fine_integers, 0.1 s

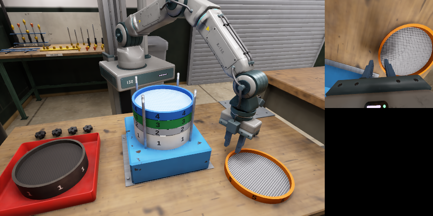R 702 62 57, 0 -1 -100, 100 9 0, 30. Base. Camera 943 -386 461, -72 48 -50, 55 83 1
70189,6207,5659,21102,23185,-171,3042,0,0,0

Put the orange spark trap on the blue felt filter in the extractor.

70124,6211,4882,21065,23236,-161,3042,-6,0,-1
